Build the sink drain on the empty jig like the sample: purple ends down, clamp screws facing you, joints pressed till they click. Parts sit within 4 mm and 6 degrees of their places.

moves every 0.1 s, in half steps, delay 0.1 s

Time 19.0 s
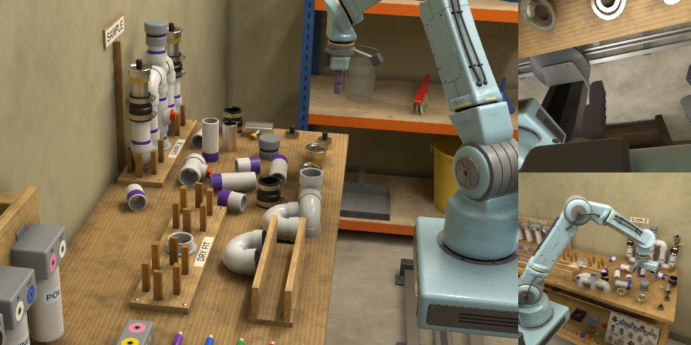C525 R554680749500600500514500599072e591593686

hold
R499494494
R495486483
R487490460500504500500
R479502433500512500500
R471512414500518500500
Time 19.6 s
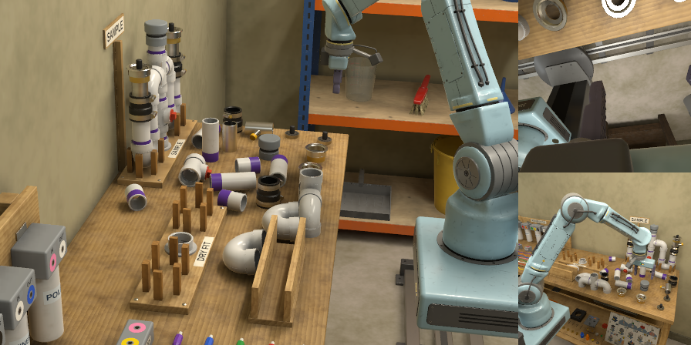C525 R552678740500600500518500598072e591590680

R470516404500522500500
R469518400500526500500
R469518400500526500500
R467518400500528500500
R467520400500528500500
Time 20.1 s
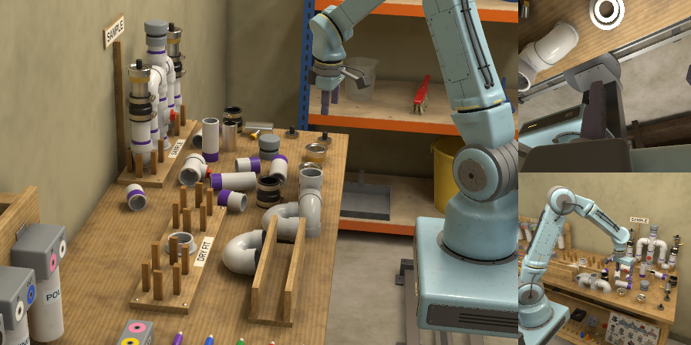C525 R543683714500600501541500591072e588584666

R469520400498528500500
R469522402498528500500
R469524402500528500500
R470526404500526500500
R471530412500522500500
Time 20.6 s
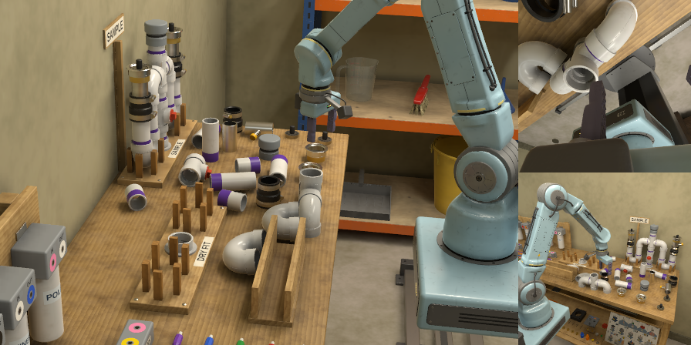C525 R534690687500600500563500577072e584583655

R475532425500516500500
R483530448498508500500
R491526469
R496518487
R499508494500500500500
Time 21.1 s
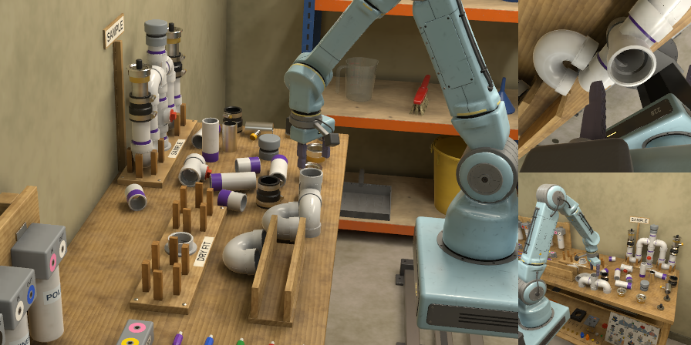C525 R530697674500600500569500572072e578584651

hold
hold
R500502502500500500495
R500514502
R500528502500502500500
R500538502
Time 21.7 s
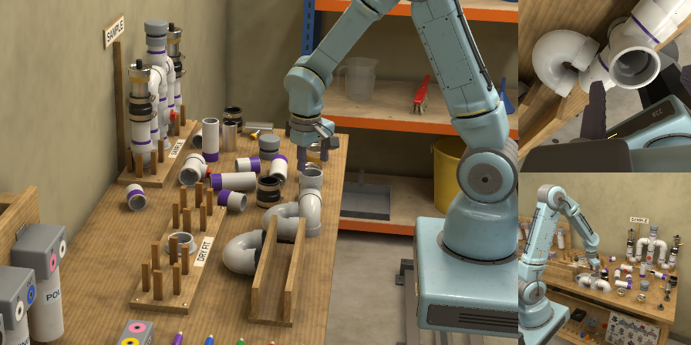C525 R530699674500600500569500572067e576586652

R502542502
R504532501
R505516503
R503506504
hold
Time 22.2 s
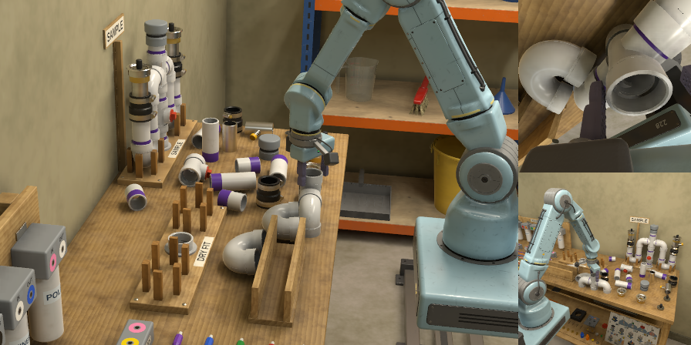C525 R531707675500600500570500572067e571589655

hold
hold
R500500500500500500468
hold
hold
hold
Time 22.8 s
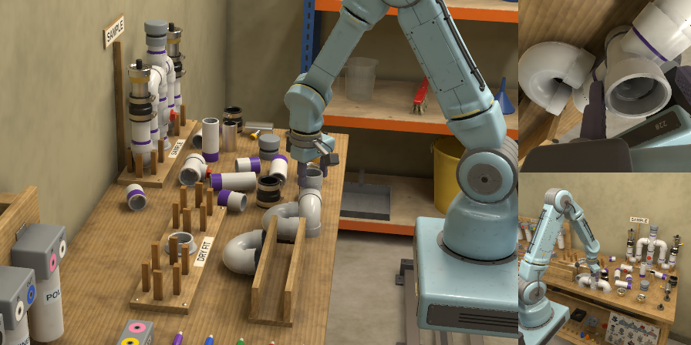C525 R531707675500600500570500572051e571589655

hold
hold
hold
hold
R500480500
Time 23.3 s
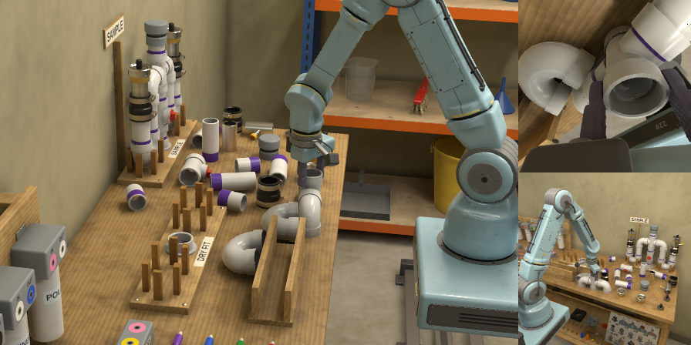C525 R531707675500600500570500572050e571589655

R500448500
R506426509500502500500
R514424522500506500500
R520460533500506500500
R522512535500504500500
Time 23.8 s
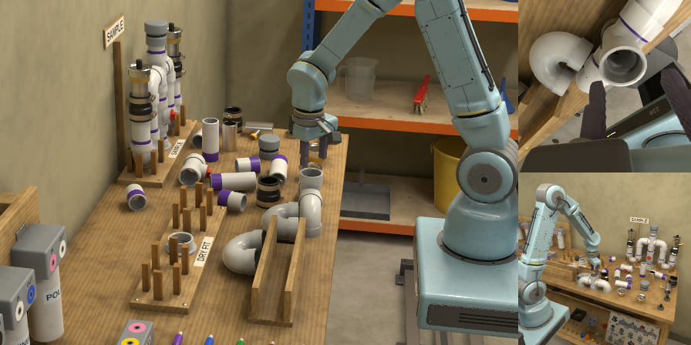C525 R533692678499600500572500570049e583583652

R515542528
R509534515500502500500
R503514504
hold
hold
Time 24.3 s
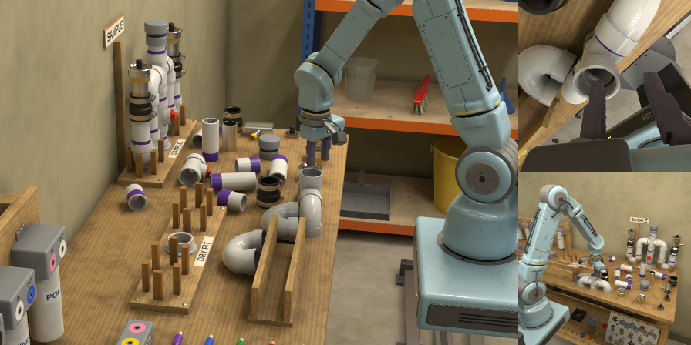C525 R536699683499600500573500568035e580585655

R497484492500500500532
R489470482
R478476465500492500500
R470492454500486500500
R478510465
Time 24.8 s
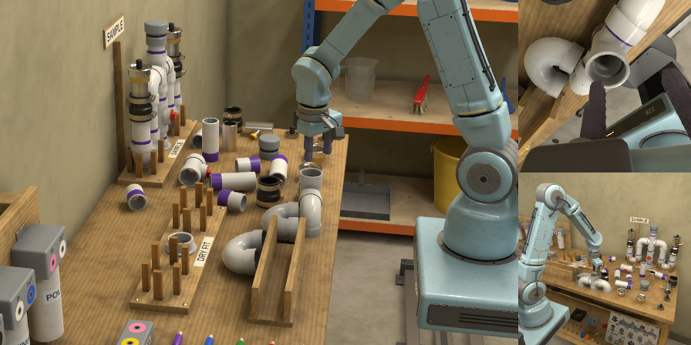C525 R533694677499600500570500571065e581583651

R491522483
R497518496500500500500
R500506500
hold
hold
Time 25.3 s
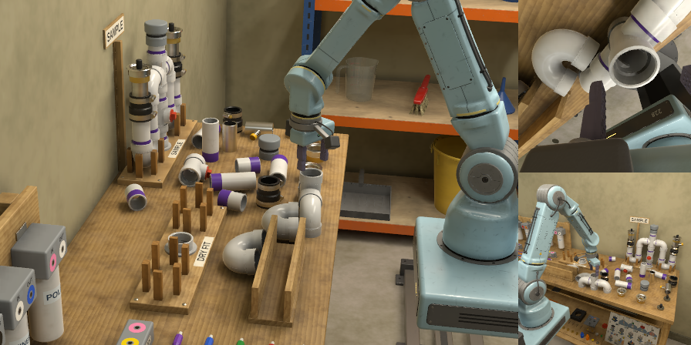C525 R530697674499600500569500573067e578584651

R500514500
R500528500
R500540500
R500540500
R503532504
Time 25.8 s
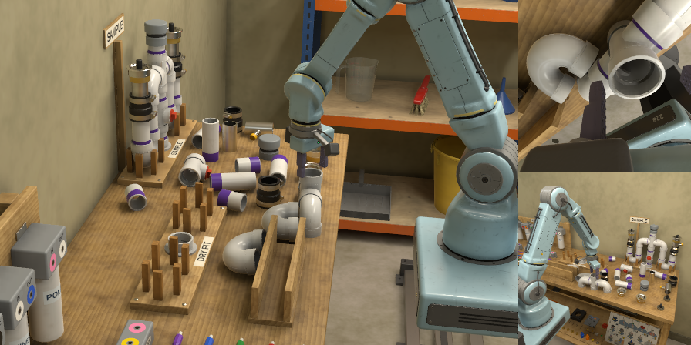C525 R531704674500600500568500573067e573588654

R505518505
R505506503
hold
hold
R500500500500500500468
hold
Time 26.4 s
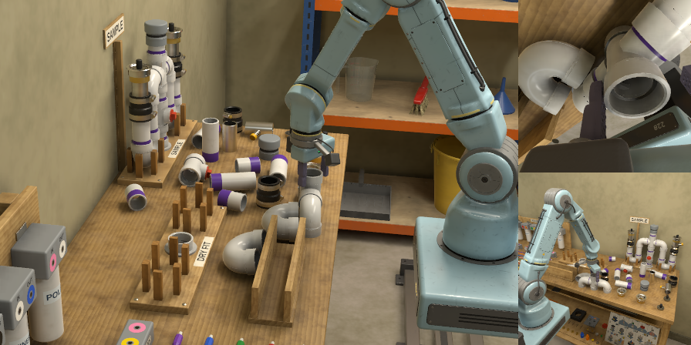C525 R531707675499600500569500573067e572588655

hold
hold
hold
hold
hold
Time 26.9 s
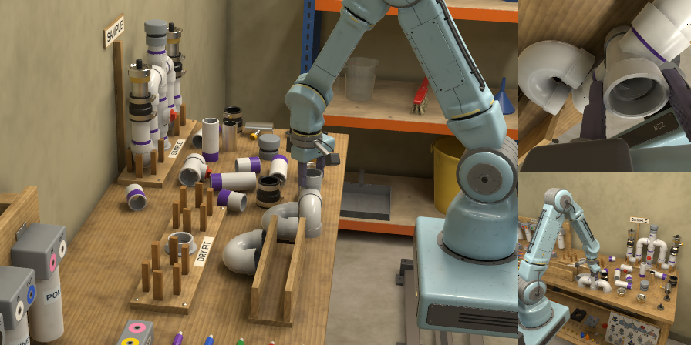C525 R531707675499600500569500573050e572588655

hold
R500480500
R500448500
R506426509500502500500
R512424524500508500500
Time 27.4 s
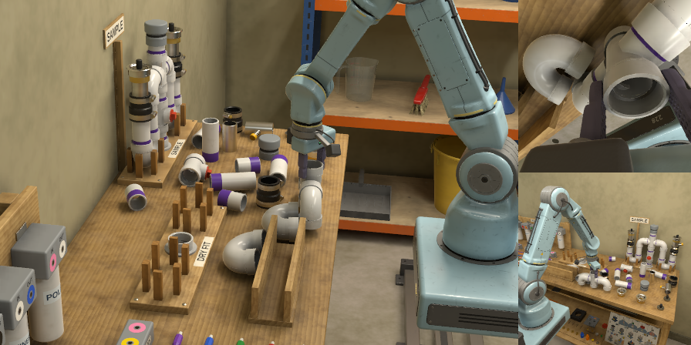C525 R532698675499600500569500572050e578584652

R518456534500508500500
R522508535500506500500
R517540528
R509538517502502498500
R503524504
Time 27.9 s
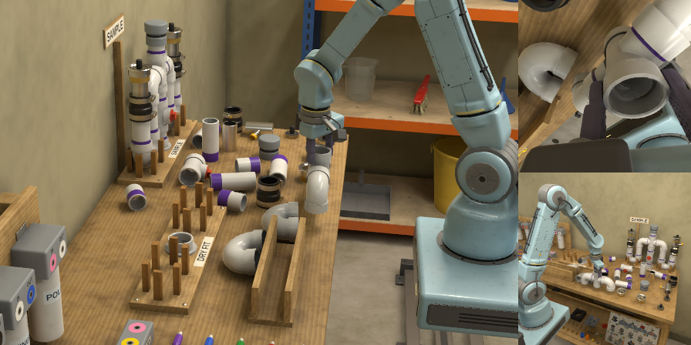C525 R536699683500600500573500569050e580585655

hold
hold
hold
hold
R500510500
R500522500
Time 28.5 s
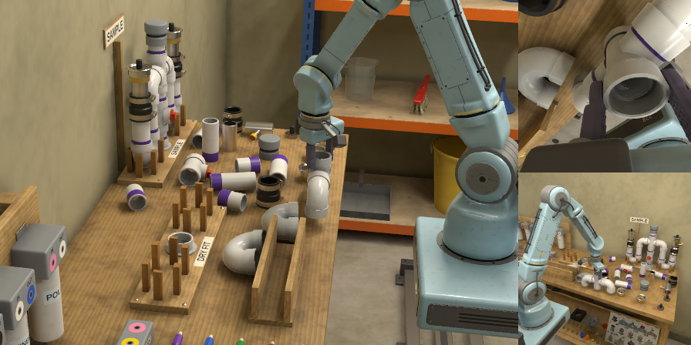C525 R536700683500600500573500569050e578586656

R500528500500502500500
R502524502
R502518502
R502514500500500500500
hold
